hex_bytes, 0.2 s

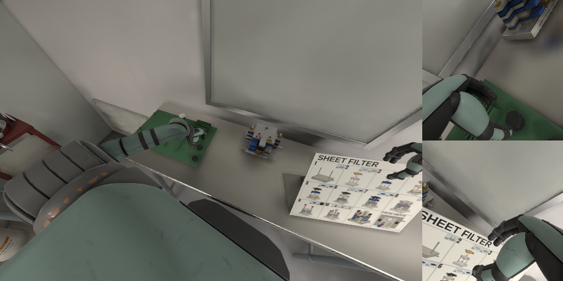R 470 337 162, 1 100 -1, 53 0 85, 45, tips 13 10 104, 18 67 105, 3 68 105. L -61 596 431, 0 100 0, -64 0 -77, 46, tips 13 -10 104, 18 -68 105, 3 -69 105. Base. Head 33 54. Camera 674, 0 81 59, 100 0 0

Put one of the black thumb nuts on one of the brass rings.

80080080080080080071C8008008008008008008008008007FD8118368018057E16D5800800800800800800800800800800800800800800
